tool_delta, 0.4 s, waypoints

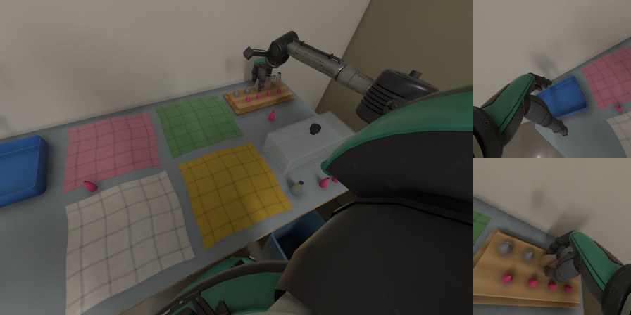R 115 435 687, 1 100 1, -25 -1 97, 24, tips 14 25 124, 23 65 125, 6 63 126, -10 42 56, -22 42 50. L -487 207 190, 0 100 0, 58 0 -82, 96, tips 15 12 123, 21 -106 124, 4 -106 125, -13 -107 122, -28 -104 102. Base. Head -36 49. Camera 483, 5 80 59, 100 -6 0

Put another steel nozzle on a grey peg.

R500500500500500500517t500493500i500509500m500511500r500499503l500498503 L500500500 B500500500
